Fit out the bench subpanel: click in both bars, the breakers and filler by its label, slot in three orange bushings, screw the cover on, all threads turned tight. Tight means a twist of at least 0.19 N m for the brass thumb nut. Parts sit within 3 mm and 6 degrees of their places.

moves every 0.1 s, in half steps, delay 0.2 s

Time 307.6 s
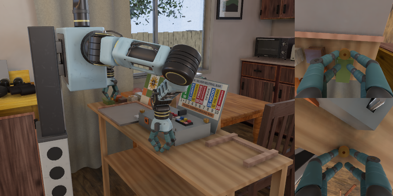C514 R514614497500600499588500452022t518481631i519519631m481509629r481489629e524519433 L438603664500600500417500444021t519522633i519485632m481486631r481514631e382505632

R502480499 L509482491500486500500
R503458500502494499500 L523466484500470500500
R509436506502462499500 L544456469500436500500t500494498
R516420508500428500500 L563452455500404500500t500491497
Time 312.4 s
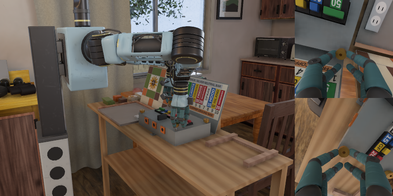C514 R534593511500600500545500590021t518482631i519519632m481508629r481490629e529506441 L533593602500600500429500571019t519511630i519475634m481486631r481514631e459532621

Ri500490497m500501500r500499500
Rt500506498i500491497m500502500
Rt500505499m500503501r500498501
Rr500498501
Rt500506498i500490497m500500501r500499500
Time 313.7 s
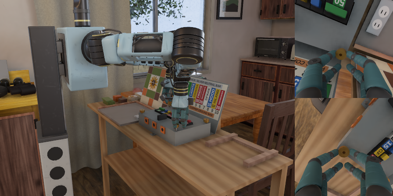C514 R535595512500600500526500597021t518482631i519519632m481508628r481491628e530507443 L531595603500600500419500559019t519511630i519475634m481486631r481514631e457534622

R497510495502518499500t500507498i500488496m500499500r500501500e501500504 L502510499500520500500
R495506493502540499500t500506499i500490497m500502501r500498501 L505506497500540500500
R494502492500558500500t500505499i500492498m500504501r500497501 L505504494500558500500
R494502492500556500500i500493498m500504501r500496501 L505504494500556500500
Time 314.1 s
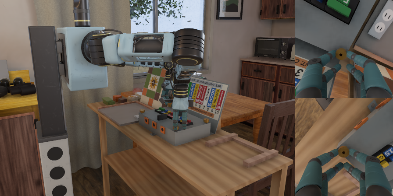C514 R534596512500600500523500597021t518481631i519518632m481506628r481492628e530507443 L531596603500600500419500559019t519511630i519476634m481486631r481514631e457534622

R495502493500540500500t501504498i500495498m500504501r500496501 L504502495
Rt501504499m500503501r500496501
Ri500493498m500501500r500499500 L499502498502508499500
Rt500507498i500489497m500496499r500504499
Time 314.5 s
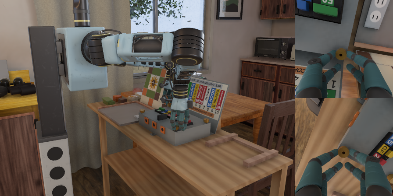C514 R534597511500600500547500588022t518481631i519519632m481510629r481489629e529507442 L532597602500600500436500577019t519511630i519476634m481486631r481514631e458534621

Rt500511496i500484494m500491496r500510496
hold
Rt500510497i500485495m500495498r500506498 L497498500500496500500
Rt500509497i500486495m500498499r500502499 L497490500500488500500
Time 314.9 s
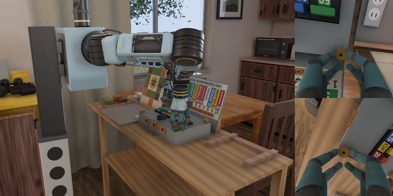C514 R534597511500600500550500587021t519482631i519518631m481506628r481492628e529508442 L533597602500600500439500579019t519511630i519476634m481486631r481514631e458534621

Rt500508498 L496482501500482500500
Ri500487496m500499500r500501500 L494476499500478500500
Ri500488496 L494476499500480500500
Rt500508498r500501500 L496484501
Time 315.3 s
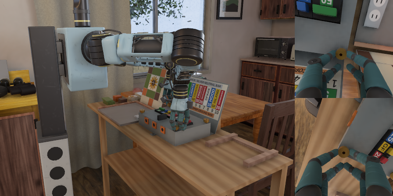C514 R534597511500600500550500587021t519482631i519518631m481506627r481493628e529508442 L533595602500600500434500575019t519511630i519476634m481486631r481514631e458533622

Rt500507498i500489497m500499500r500500499
Ri500490497m500501500r500499500
Rt500506498i500491497
Rm500502500r500499500
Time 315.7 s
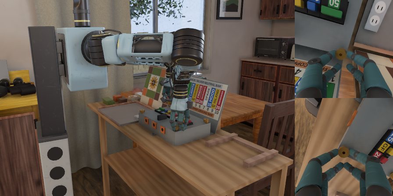C514 R534597511500600500550500587021t519482631i519518631m481506628r481492628e529508442 L532593602500600500429500570019t519511630i519476634m481486631r481514631e458533622

Rm500501500
Rt500507498i500489497m500499500r500501500
Rt500509497i500486496m500496499r500503499
Rt500510497i500485495m500495498r500505498
Rt500509497
Ri501487495m500498499r500502499
Rt500508498i501488496m500499500r500501500
Rt500507498 L496502501500494500500
Rm500499500r500501500 L495508503500482500500
Ri501489497m500500499r500500499 L495512503500472500500
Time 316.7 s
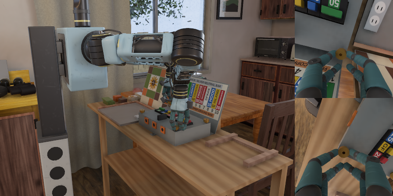C514 R534597511500600500550500587021t518482631i519518631m481506628r481492628e529508442 L532593602500600500429500570019t519511630i519476634m481486631r481514631e458533622

Rt500507498i501490497m500501500r500499500 L493514505500464500500
Ri501490497 L495514503500468500500
Ri501489497m500499500r500501500 L495514503
Rt500508497i501487496m500498499r500502499 L498512501500498500500
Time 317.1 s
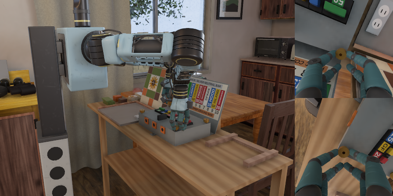C514 R534597511500600500550500587021t518482631i519518631m481507628r481491628e529508442 L532595603500600500419500559019t519511630i519476634m481486631r481514631e457534622

Ri501487496 L502510499500520500500
Ri501487496 L505506497500540500500
Ri501487495m500498499r500502499 L507504495500556500500
Rt500509498i501485495m500496499r500504499 L505504494500556500500
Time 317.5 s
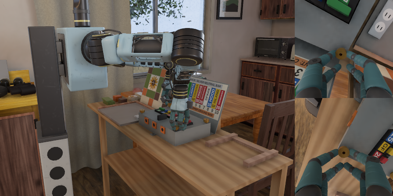C514 R534597511500600500550500587021t518482630i519518631m481506628r481492628e529508442 L532597603500600500419500559019t519511630i519476634m481486631r481514631e458534621

Rt500510497i501484494m500495498
Rt500511497i501484494r500505498 L500502497502520499500
Rt500510497i501485495m500497499r500504499
Rt500509497i501486495m500498499r500502499
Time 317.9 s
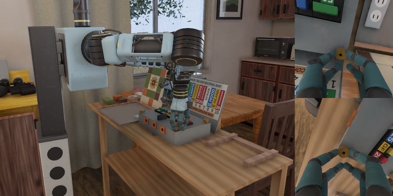C514 R534597511500600500550500587020t518482631i519518631m481506628r481493628e529508442 L533597603500600500437500578019t519511630i519476634m481486631r481514631e459534621

Rt500508498i501488496m500499500r500501500
Rt500507498i501489497m500501500r500499500
Rt500506498i501490497r500499500 L497498500500496500500
Ri501491497m500502500r500498500 L496490501500490500500
Ri501491497 L496482501500482500500
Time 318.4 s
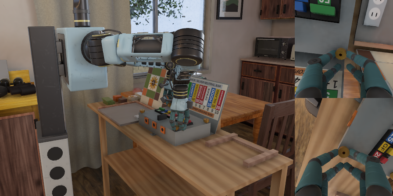C514 R534597511500600500550500587021t518482631i519518631m481507628r481492628e529508442 L533597602500600500439500579019t519511630i519476634m481486631r481514631e459534621

Rt500507498i501489497m500499500r500501500 L494476502500478500500
Rt500509497i501486495m500496498r500504498 L496476501500480500500
Rt500511497i501484495m500494498r500506498
Ri501484494
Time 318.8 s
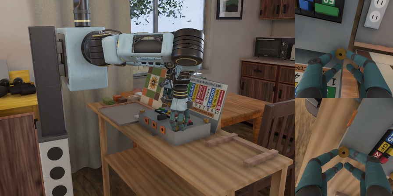C514 R534597511500600500550500587021t518481631i519518631m481507628r481491628e529508442 L532594603500600500432500573019t519511630i519475634m481486631r481514631e458533622

Rt500510497i501485495
Rt500509497i501486495m500498499r500502499
Rt500508498i501488496m500499500r500501500
Rt500507498i501489496m500501500r500499500
